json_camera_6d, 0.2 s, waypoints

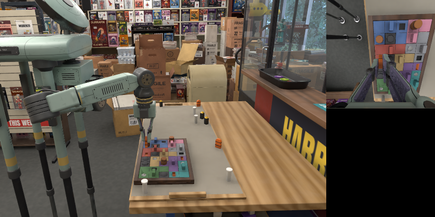R -68 115 1010, 2 94 35, 100 -1 -4, 9. Base. Camera 550, -2 -94 -34
{"arm": {"position": [-0.068, 0.115, 1.010], "rotation": [0.030, -0.347, 0.937, 0.999, -0.009, -0.036], "gripper": 0.009}, "base": [0.000, 0.000, 0.000]}

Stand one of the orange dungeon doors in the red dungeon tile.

{"arm": {"position": [-0.069, 0.137, 1.002], "rotation": [0.007, -0.338, 0.941, 1.000, -0.017, -0.013], "gripper": 0.000}, "base": [0.000, 0.000, -0.001]}
